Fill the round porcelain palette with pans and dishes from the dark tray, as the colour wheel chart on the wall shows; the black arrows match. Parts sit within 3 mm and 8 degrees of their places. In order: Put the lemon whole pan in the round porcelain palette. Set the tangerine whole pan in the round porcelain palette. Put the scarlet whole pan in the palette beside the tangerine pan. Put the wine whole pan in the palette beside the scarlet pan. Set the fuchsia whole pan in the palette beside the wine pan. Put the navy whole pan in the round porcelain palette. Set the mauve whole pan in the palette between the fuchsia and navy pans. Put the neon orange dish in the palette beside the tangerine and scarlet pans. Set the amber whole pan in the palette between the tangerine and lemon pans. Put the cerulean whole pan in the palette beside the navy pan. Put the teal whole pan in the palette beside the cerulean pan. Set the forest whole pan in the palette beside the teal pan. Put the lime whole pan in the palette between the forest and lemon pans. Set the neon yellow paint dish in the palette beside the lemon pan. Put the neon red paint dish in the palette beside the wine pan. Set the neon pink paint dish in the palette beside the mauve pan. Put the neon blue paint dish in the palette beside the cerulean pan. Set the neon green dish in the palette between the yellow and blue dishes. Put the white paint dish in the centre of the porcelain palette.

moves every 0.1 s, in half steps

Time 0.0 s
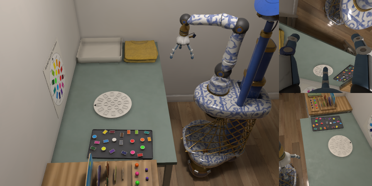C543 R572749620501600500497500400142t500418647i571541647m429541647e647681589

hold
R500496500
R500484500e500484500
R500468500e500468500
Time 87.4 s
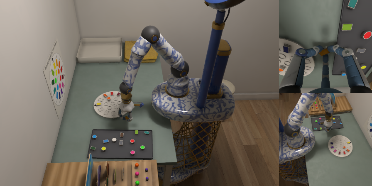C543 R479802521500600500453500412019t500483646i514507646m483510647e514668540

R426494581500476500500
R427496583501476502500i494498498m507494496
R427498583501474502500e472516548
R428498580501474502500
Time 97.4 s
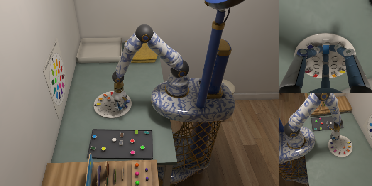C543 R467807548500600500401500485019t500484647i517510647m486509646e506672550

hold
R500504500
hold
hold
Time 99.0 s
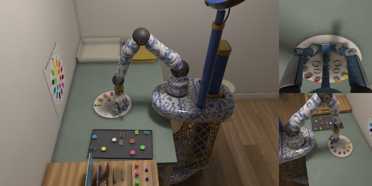C543 R467812549500600500401500488033t500475647i522513647m481512646e502676550

Rt500498499i508504501
Ri500499500
R500496500t500501500i497498500
R500486500
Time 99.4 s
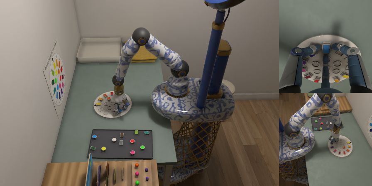C543 R467812549500600500401500488037t500475646i524514647m479513646e502676550

R502474496500498500500i497498500
R515462482500490500500
R531456462500480500500
R550464437500474500500
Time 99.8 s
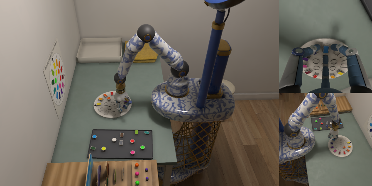C543 R471804543499600500402499478034t500475647i522512647m479513646e509670548

R563476421500470500500
R568488413499470498500
R571494414499470498500
R572498416499470498500
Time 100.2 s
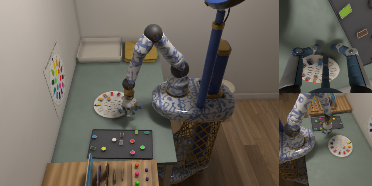C543 R486802525500600500409500457034t500475647i522512647m479513646e518666540

R574504416499472498500
R575510418500472500500
R574514424500470500500
R565518436499470498500
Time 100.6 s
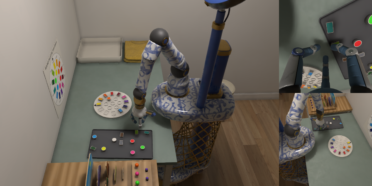C543 R501804508499600500421500439034t500475647i522512647m479513646e525666529

R552522450499472498500
R531522466497480499500
R517518481497486499500
R506510494
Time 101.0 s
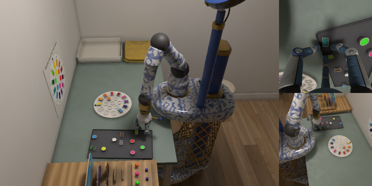C543 R507808502500600500430500429034t500475647i522512647m479513646e525668522

R502502499500498500500
hold
hold
R501510497
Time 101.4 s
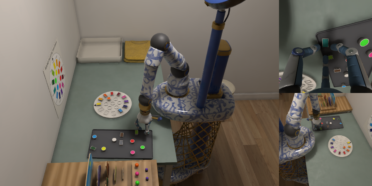C543 R507808502500600500430500429034t500475647i522512647m479513646e525669522

R502518495
R502520495
R499514498
R500510500
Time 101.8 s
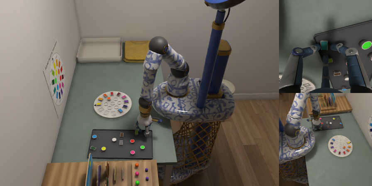C543 R508812501500600500430500429034t500475647i522512647m479513646e523671519

R499506498
R498502492
R497500486
R496500481
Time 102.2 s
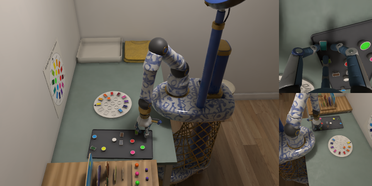C543 R507813499500600500430500429034t500475647i522512647m479513646e523672518

R496498481
R499490489
R503482498
R510482506
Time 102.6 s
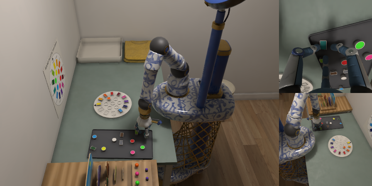C543 R507810497500600500430500429034t500475647i522512647m479513646e525671518

R514486508
hold
R504496502
hold
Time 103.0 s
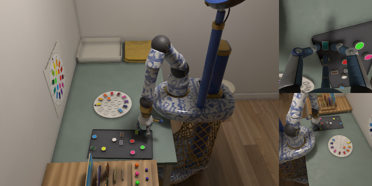C543 R509809498500600500430500429034t500475647i522512647m479513646e526670519

hold
R500512500
R498524501
R498524501
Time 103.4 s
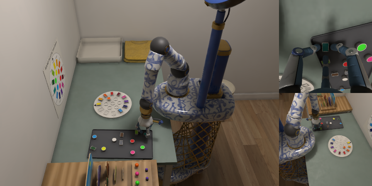C543 R509812498500600500430500429034t500475647i522512647m479513646e525671518

R500516500t500504500i497498500m502499501
R500510500t500506500i495497500m503497501
R500508500m504497500
Rt500506500i495497500m505497500
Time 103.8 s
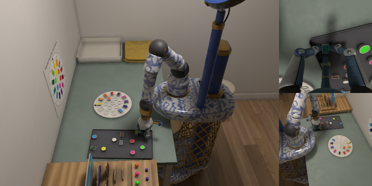C543 R509814498500600500430500429026t500480647i518510647m481511647e523673516

Rt500506500i495497500m506497500
Rt500501500i499500500m505497500
Rm505497499
Rt500505498i495496497m503498498
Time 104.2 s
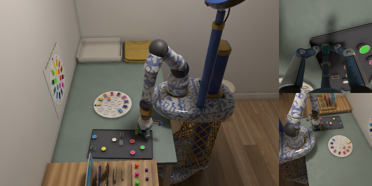C543 R509814498500600500430500429021t500481648i517511648m486508647e523673516

Rt500509497i490494496m506497497
Rt500508497i492494496m504498497
hold
R500498500t500506498i494494497m504497498
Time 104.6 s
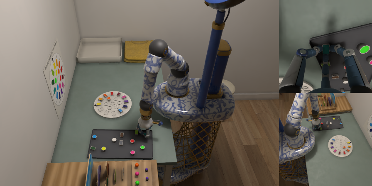C543 R509814498500600500430500429019t500483647i516511647m486508646e523673516

R500492500
R498482501
R496470505500508500500i493493496m505497498
R486462512500516500500
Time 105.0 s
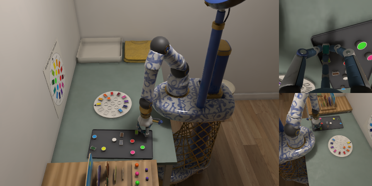C543 R508810499500600500427500431019t500483648i516510647m486508647e525671518

R467462528500526500500
R449468543500534500500
R438476553500538500500
R435482555500538500500
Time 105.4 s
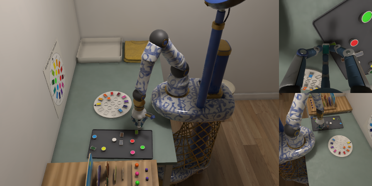C543 R497804508500600499413500451019t500483648i516510647m486508646e524667527

R431486557500538500500
R431488557502538499500t500507497m505498498
R431492557502536499500i493493497
R431494557500536500500e478508517
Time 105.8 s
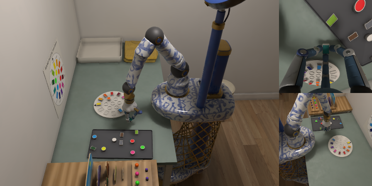C543 R485802519501600500404500473019t500483647i516510647m486508646e519667534

R431498557501538502500e475510517
R431500557501538502500i493492496e470514517
R432502559500538500500m505497498
R431506557500536500500t500507497i492492496
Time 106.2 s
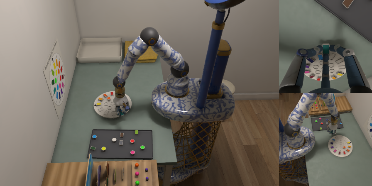C543 R469802533501600499400501504019t500483647i517510648m487509646e513670538

R437510554501536502500
R441514550501538502500
R452518541501536502500t500508496i491492495m505496497
R467522530500532500500
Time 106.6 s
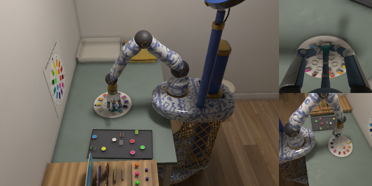C543 R458805542501600500405501530018t500483647i516510648m487508646e505675541

R482520517501520502500
R494518506501510502500
hold
hold
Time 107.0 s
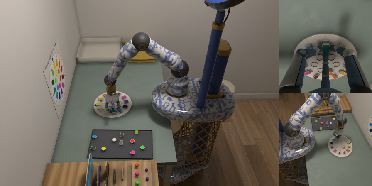C543 R456808544500600500407500537018t500483647i516510648m487508646e502678541

R500500500
hold
R500502500m504497498
R502510499500502500500
R503518501500504500500
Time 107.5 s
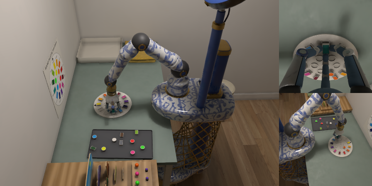C543 R456810544500600500407500538018t500483647i516510648m487508646e501679541

R501516502
R500512500t500506498i493494497m503498499
R500508500t500502499i498498499m501499500
R500504500t500499500i501500500m499500500
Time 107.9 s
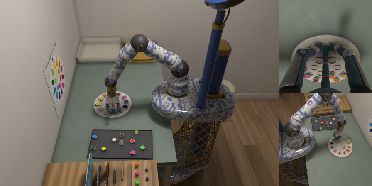C543 R456812544500600500408500538020t500482647i516510647m486508647e500680541

Ri502501500m499501499
Rt500499499i502501500m499501499
R500502500t500498500i503502501m498502500
R500502500t500494499i506503500m495503500
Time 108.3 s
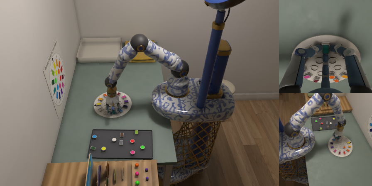C543 R456812544500600500408500538023t500480647i517510647m484509646e500680541

Rt500493499i508504500m494504500
Rt500495499i509504500m495503500
Rt500498500i504502500
R500496500i499500500
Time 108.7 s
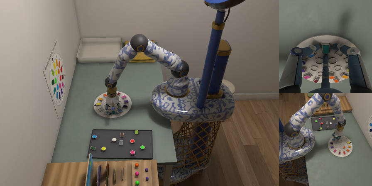C543 R456812544500600500408500538036t500474646i524514647m479513646e500681541

R500484500t500501500i498499500
R499472494i498499500
R492462470
R484460443500502500500
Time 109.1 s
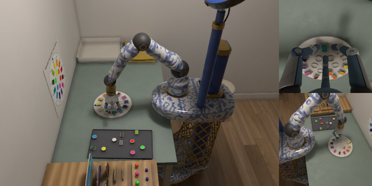C543 R455807541500600500408500538035t500475646i522513647m479513646e503678539

R475468415
R469480400499502498500
R467488392499504498500
R466492391
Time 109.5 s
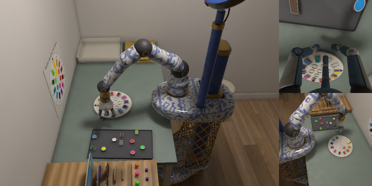C543 R448802519501600500409501541034t500475646i522513647m479513646e505680529

R467496390498502501500
R467500390498502501500
R467504390
R467508390498502501500
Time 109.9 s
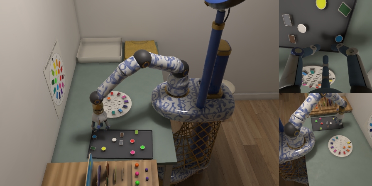C543 R441802496501600500409500542034t500475646i522513647m479513646e503690518

R468510391498504501500
R470514398
R472518410498502501500
R478522429498502501500
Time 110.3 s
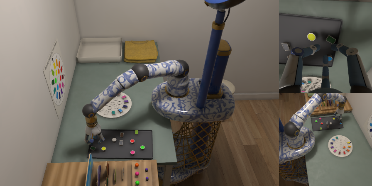C543 R435805475501600500410501544034t500475646i522513647m479513646e500705509

R486522455
R492518477
R495510491
hold
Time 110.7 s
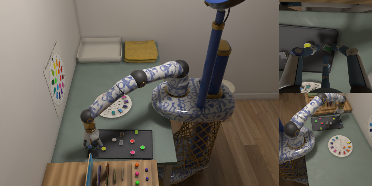C543 R433809471500600500410500544034t500475646i522513647m479513646e498713507

hold
hold
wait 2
R498498501
hold
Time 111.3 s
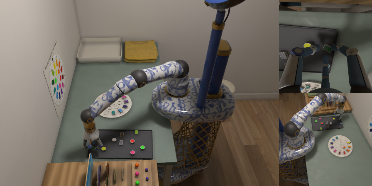C543 R433809471500600500410500544034t500475646i522513647m479513646e498713507

hold
hold
R497508506500502500500
R494518510
R495526507500502500500
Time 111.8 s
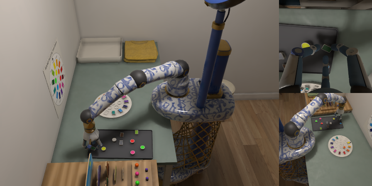C543 R432811472500600500411500545034t500475646i522513647m479513646e498714507

R499526503t500502500i498499500m502499500
R501518502t500504500i496497500m503498500
R500508500t500504500m503498500
Rt500504500i496497500m504498500
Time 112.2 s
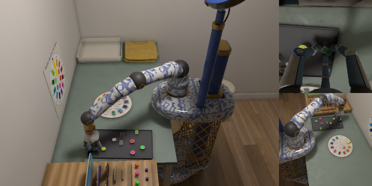C543 R432814472500600500411500546027t500479646i519511647m481511646e497717507

Rt500504500i496498500m504498500
Rt500504500i496498500m504498500
Rt500504500i495498500m504497500
Rt500501500i497499499m502499499
Rt500504498i493496497m506496497
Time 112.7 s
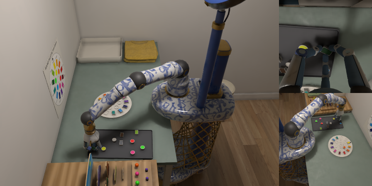C543 R432814472500600500411500546022t500482647i517509648m483510647e497717507

Rt500505497i492496495m507496496
Ri493496496
R500498500
R500486500
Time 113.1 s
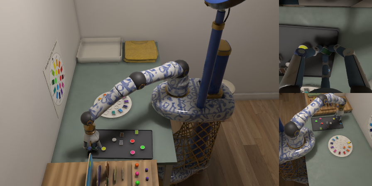C543 R432814472500600500411500546020t500482646i516509646m484509646e497717507

R500472504500498500500
R503456521500482500500
R506448543500462500500
R511454572500448500500
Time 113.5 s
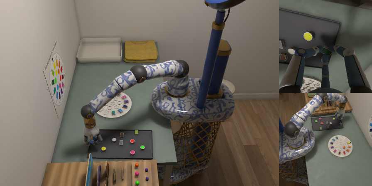C543 R433805478500600499404500529020t500482646i516509646m484509646e498708510

R516466597500438500500
R518478612502436499500
R517486615502434499500
R517492615502434499500
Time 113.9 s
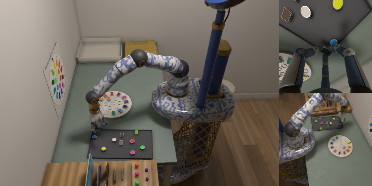C543 R437801501500600500402500482020t500482646i516509646m484509646e499692522

R517494615500434500500e501454566
R519498615502436499500e501460566
R518502614502436499500
R518508614502434499500
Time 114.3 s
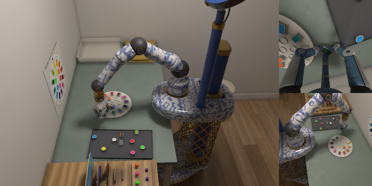C543 R441801525500600500421500439020t500482646i516509646m484509646e499683537

R517514610502434499500
R516518597502434499500
R512522578500438500500
R506526547500456500500i494497497m507498497
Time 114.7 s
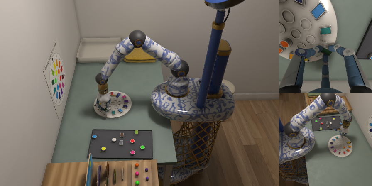C543 R444805544500600500456500410020t500482646i516509646m484509646e497681552

R503524521500474500500
R500516504
hold
hold
R500498500
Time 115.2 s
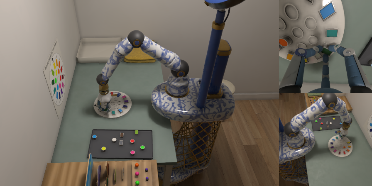C543 R444808545500600500463500407020t500482646i516509646m484510646e495683555

R500500500
R500510500
R499518498500502500500
R499518498
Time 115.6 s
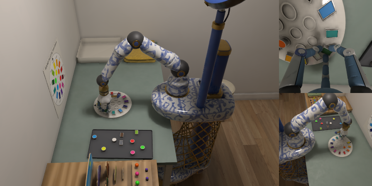C543 R444811545500600500462500408020t500482646i516509646m484510646e494684555

R500512500t500503499i494498498m505498498
R500508500t500501499i498499499m502499499
R500504500t500499500i501500500m499500500
R500502500t500499500i501501500m499501500
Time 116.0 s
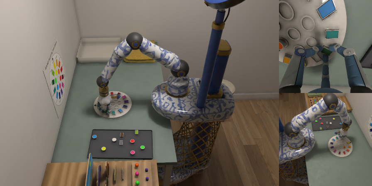C543 R444812545500600500462500408023t500481646i517509646m483510646e493685554

Rt500498500i502501500m498501500
Rt500497500i502502500m498501500
Rt500496500i504502500m497502500
Ri504502500
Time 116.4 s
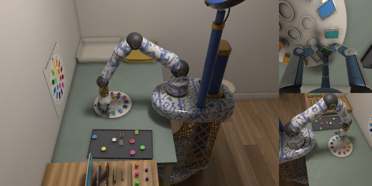C543 R444812545500600500462500408029t500478646i520511646m481511646e493685554

Rt500497500i503502500m498501500
R500492500m498501500
R500480500
R511468491500506500500
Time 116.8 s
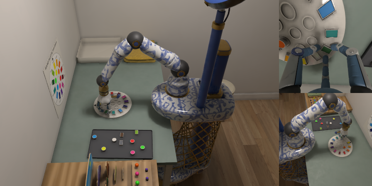C543 R444810545500600500461500408034t500476646i522512646m479513647e494684554

R532460475500516500500
R554460453500522500500t500499501
R575470437502526499500
R586482428502526499500
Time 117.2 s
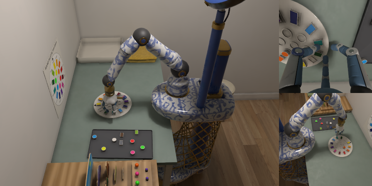C543 R456803534500600501447500415034t500475647i522512646m478513647e503676548

R588490425500528500500
R590496424499528498500
R591502425499526498500
R591506425499526498500
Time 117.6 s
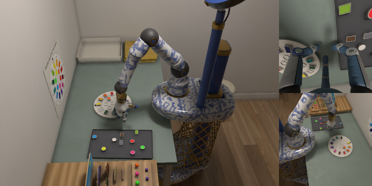C543 R475802518499600500431500428035t500475647i522512646m478513647e513670537

R588510425499526498500
R581516431499526498500
R570520442499528498500
R551522457500524500500
